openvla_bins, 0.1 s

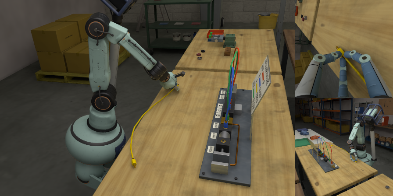R 155 -64 1608, 42 29 86, -29 94 -17, 9, tips 0 -15 147, 10 3 146, -10 3 146. Base. Camera 706, -8 -89 -46

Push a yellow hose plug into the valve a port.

129 121 122 124 129 127 0 128 128 128 128 128 128 128 128 128 128 128 128
